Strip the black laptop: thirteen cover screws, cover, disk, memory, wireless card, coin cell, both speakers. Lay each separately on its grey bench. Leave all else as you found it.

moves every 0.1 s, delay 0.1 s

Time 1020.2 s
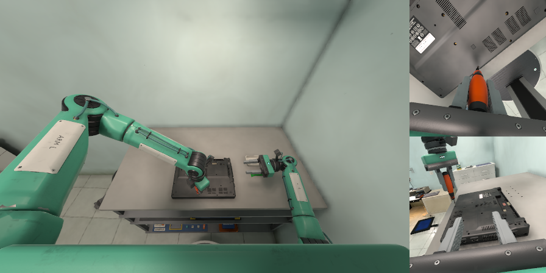C546 R555657349401512499499499600050e595647257 L493659319500600500545500411026e415556331 E500546

L499502499500535500500
L499505499500509500500
L499505499500478500500e498507500
L499505499500452499500
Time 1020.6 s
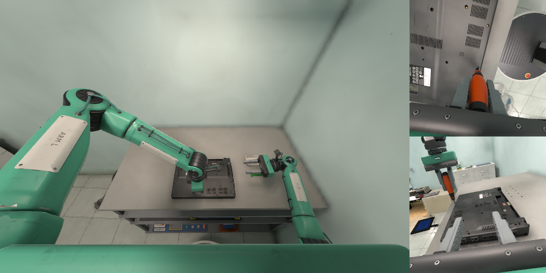C546 R555657349401512499499499600050e595647258 L493660319499600500510500400026e416554331 E500546

L498505499500441499500
L498505499500438499500
L499505499500438500500
L499505499500439500500
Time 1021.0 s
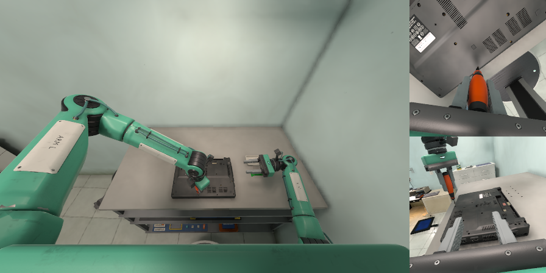C546 R555656349401512499499499600050e595647258 L493659319500600500580500441026e411561330 E500546

L499505499500438500500e490521495
L499505499500437499500e491521494
L499505499500438499500e491521494
L499505499500438499500e491523493
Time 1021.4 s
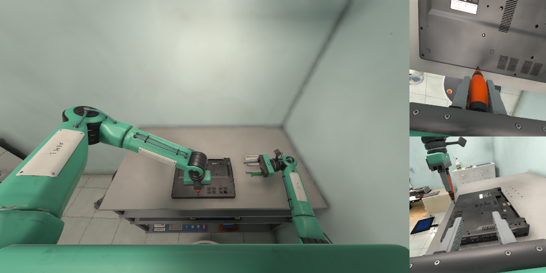C546 R555657349401512499499499600050e595647258 L493659319500600500597501526026e407569328 E500546

L499505499500438500500e491523493
L499505499500438500500e492524492
L499505499500438499500e492524491
L499505499501438499500
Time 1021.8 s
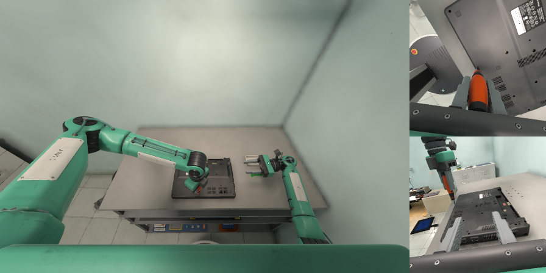C546 R555657349401512499499499600050e595647258 L493659319500600499541501591026e404577325 E500546

L499505499501437500500
L499505500500438500500
L499505500500438499500e494523490
L499505500500438499500
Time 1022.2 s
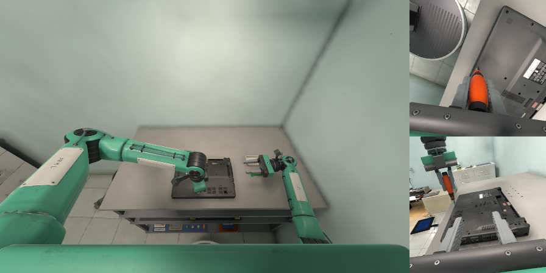C546 R555657349401512499499499600050e595647258 L493659319500600499453501588026e402586321 E500546

L499505500501438500500
L499505499501438500500
L499505499501438500500e497524487
L499505500500439499500e497522487
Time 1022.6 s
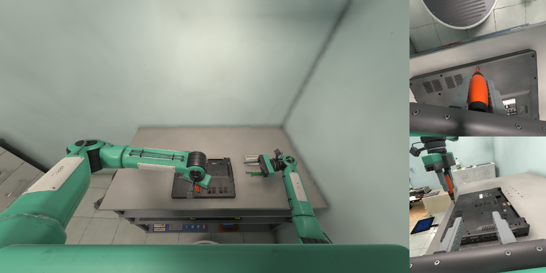C546 R555656349401512499499499600050e595647258 L493659319500600500402500519026e401596317 E500546

L499505500500438499500e498524486
L499505500500438500500e499526484
L499505500500437500500e500527483
L499504499501442500500e501524484
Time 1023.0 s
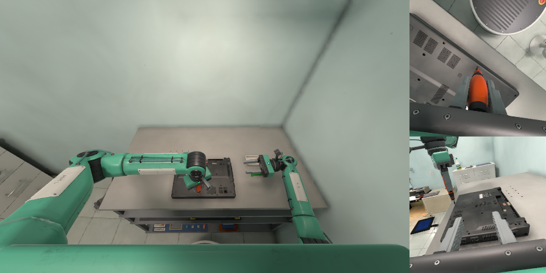C546 R555657349401512499499499600050e595647258 L493659319500600499424500436026e401605311 E500546

L498501499501462500500
L498498499
hold
L499498499
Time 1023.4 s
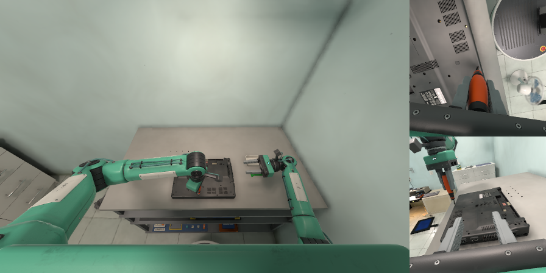C546 R555657349401512499499500600050e595647257 L493659319500600500458500409026e401609308 E500546

hold
hold
L500499499500525500500
L500499499500550500500
L499499500500559500500e498476515
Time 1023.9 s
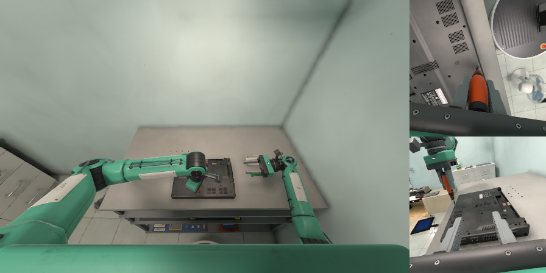C546 R555657349401512499499499600050e595647257 L493659319500600500437500422026e401606311 E500546

L499499499500559500500
L499499499500560500500e500476514
L500499498500560500500
L500499499500560500500
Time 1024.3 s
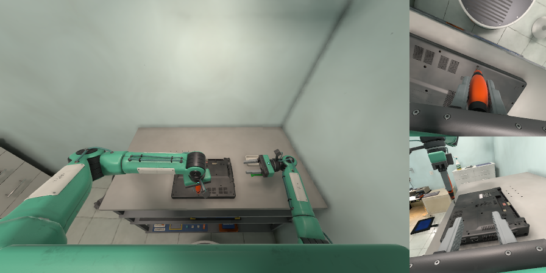C546 R555657349401512499499500600050e595647257 L493659319500600500400500500026e400595316 E500546

L499499499499560500500e503477511
L499499499500560500500
L499499499500560500500
L499499499500560500500e505480509
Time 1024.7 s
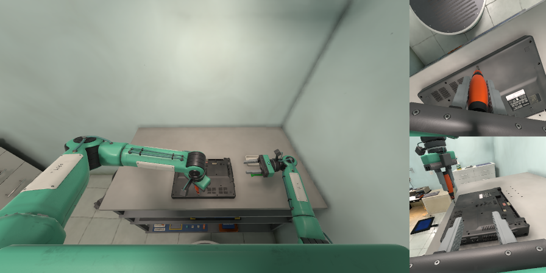C546 R555657349401512499499499600050e595647257 L493659319501600500437500578026e401586321 E500546

L499499500500560500500
L500499500500560500500
L500499499500560500500e508478509
L499499499500560500500
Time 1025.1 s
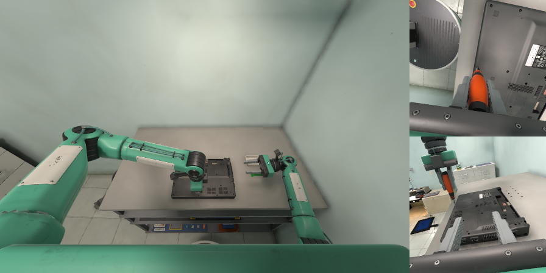C546 R555657349401512499499500600050e595647257 L493659319500600499522501598026e404577324 E500546

L499499499500560500500
L500499499500561500500
L500499499501559500500e508482506
L499499499500559500500
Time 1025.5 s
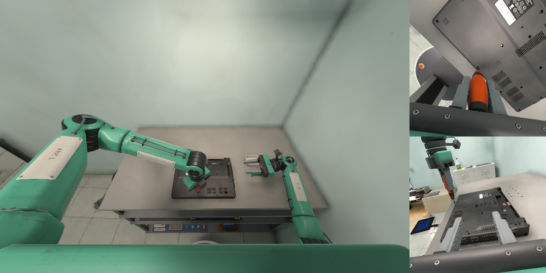C546 R555657349401512499499500600050e595647257 L493659319500600499590500544026e407569327 E500546

L500499499500560500500
L500499499500560500500e509482505
L499499499500560500500
L499499499500560500500
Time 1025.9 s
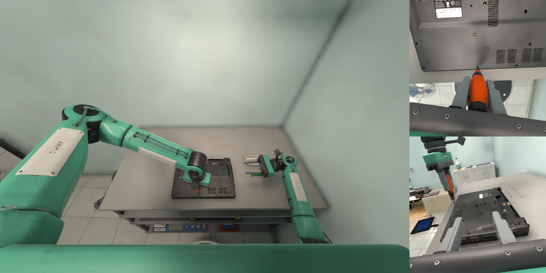C546 R555657349401512499499500600050e595647257 L493659319499600500591500458026e411562329 E500546

L500499499500560499500
L500498499500560500500e510481504
Re499499502 L499499498500555500500
L500502499500535500500
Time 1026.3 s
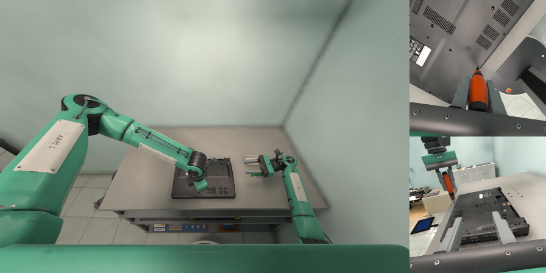C546 R555656349401512499499500600050e595647257 L493658319500600500525500403026e415553331 E500546

L499505499500509500500
L498505499500477500500
L498504499500453500500
L498504500499441500500
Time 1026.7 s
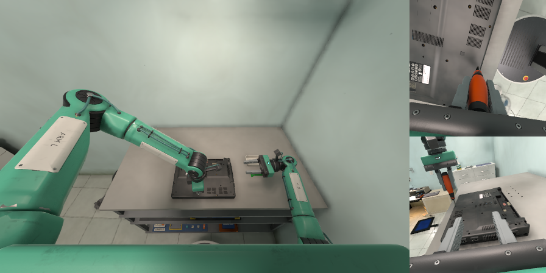C546 R555657349401512499499499600050e594647258 L493659319500600500527500404026e414557331 E500546

L499504499500439500500
L499504499500438500500
L499504499500439499500
L499504499500438499500e490519495
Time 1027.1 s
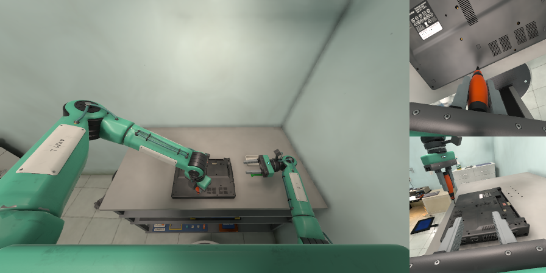C546 R555657349401512499499499600050e595647258 L493659319499600500592500460026e409565329 E500546

L499504499500438499500
L499504499500438500500
L499504499500438500500
L499504499500438499500
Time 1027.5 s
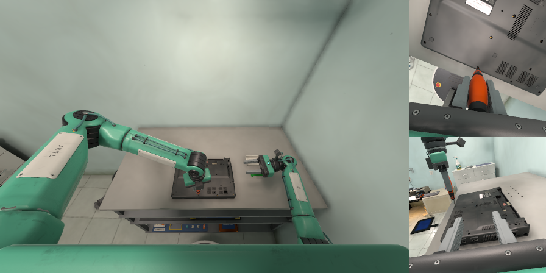C546 R555657349401512499499499600050e595647258 L493659319499600500588501547026e406573327 E500546

L499504499500438499500e492522492
L499504499500438499500
L499504499500438499500
L500504499500439499500
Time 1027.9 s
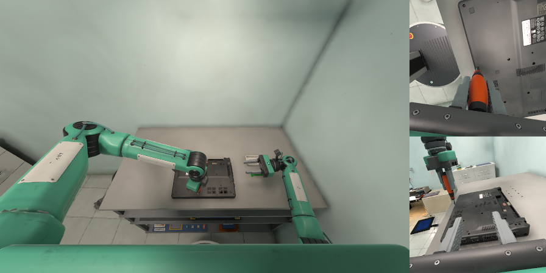C546 R555657349401512499499499600050e595647258 L493659319500600500519500598026e403581323 E500546

L500504499500438500500e495524490
L500504499500438500500e496523490
L499504500500438499500e495522489
L499504500500439499500
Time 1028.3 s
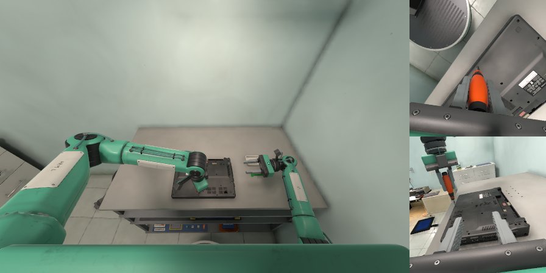C546 R555657349401512499499499600050e595647258 L493659319500600500435500576026e401590319 E500546

L499504500501437499500
L499504500501438500500
L499504500500438500500e499524486
L499504500500438500500e499523486
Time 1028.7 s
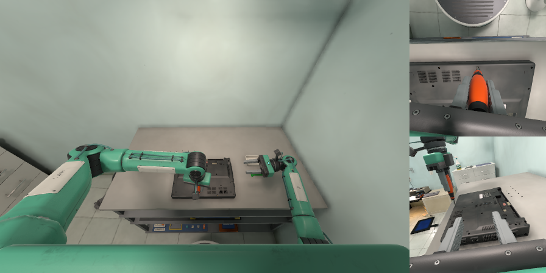C546 R555657349401512499499499600050e595647258 L493659319500600500400500497026e401600314 E500546

L499504500501438500500e500525485
L499504499501439500500e501526484
L499504500501442500500e501524484
L499501500500462499500
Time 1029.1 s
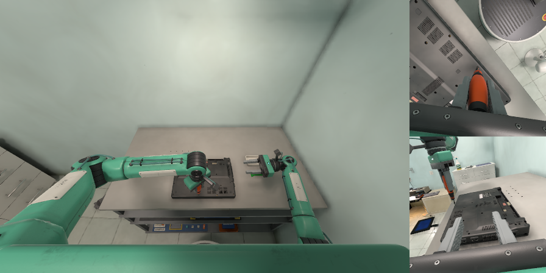C546 R555657349401512499499499600050e595647258 L494659319500600500440500420026e401609308 E500546

L498498500
L499498499501496500500
L499498499
hold
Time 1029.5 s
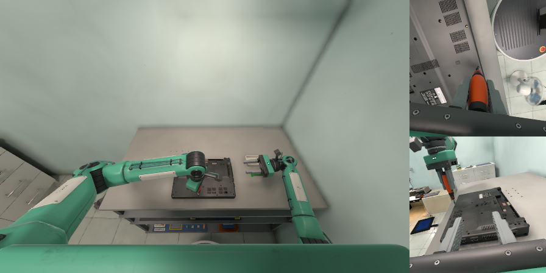C546 R555657349401512499499500600050e595647257 L494659319500600500459500409026e401611307 E500546

L499498499500500500500
L499499499500504500500
L499499499500525500500
L499499499500547500500e497480513
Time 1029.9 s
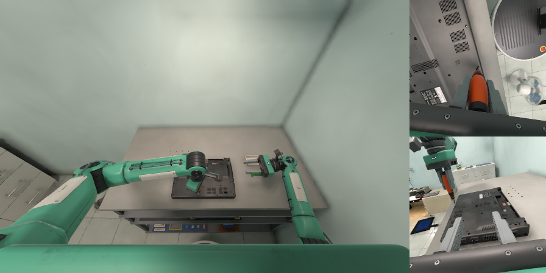C546 R555657349401512499499500600050e595647257 L493659319500600500453500412026e401609308 E500546

L499499499500557500500
L499499499499560500500
L500499498499560500500e500477514
L500499499500560500500
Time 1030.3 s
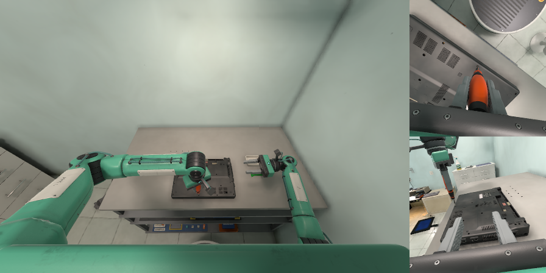C546 R555657349401512499499500600050e595647257 L493658319500600500403500477026e400599314 E500546

L499499499500560500500
L499499499500560500500e502477511
L499499499500560500500
L500499499500560500500
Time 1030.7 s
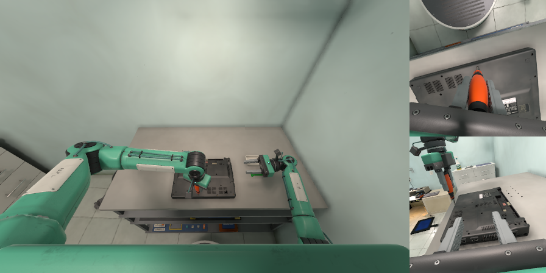C546 R555657349401512499499499600050e595647257 L493659319500600500421500562026e401590319 E500546

L500499499500560500500e504479510
L499499500500560500500
L499499499500560500500
L500499499500559500500e506480508
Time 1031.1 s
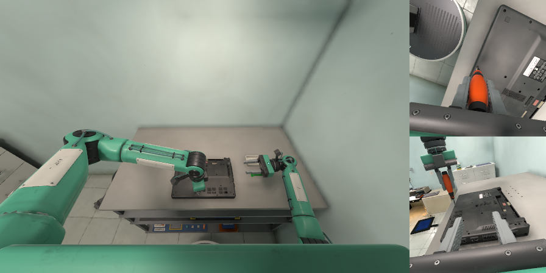C546 R555657349401512499499500600050e595647257 L493659319500600500499500600026e402581323 E500546

L500499499500560500500
L499499500500560500500
L499499499500560500500e507480507
L500499499500560500500
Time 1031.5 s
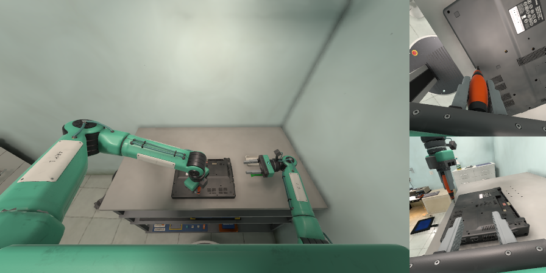C546 R555657349401512499499499600050e595647257 L493659319500600499578500563026e405573326 E500546

L500499499500560500500
L500499499500560500500
L499499499500560499500e508480505
L499499499500559499500
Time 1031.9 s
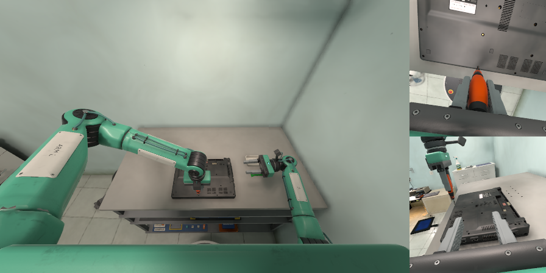C546 R555657349401512499499500600050e595647257 L493659319500600500598500478026e409565328 E500546

L500498499500559500500
L500499499500560500500
L500499499500560500500
L499500499500556500500
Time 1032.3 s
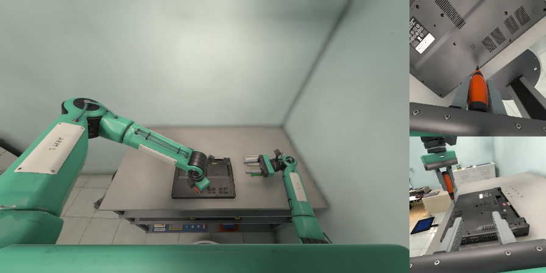C546 R555657349401512499499500600050e595647257 L493659319500600500544500410026e413558330 E500546

L499502499500535500500e508492502
L499505499500509500500
L499505499500477500500
L499505499500452499500
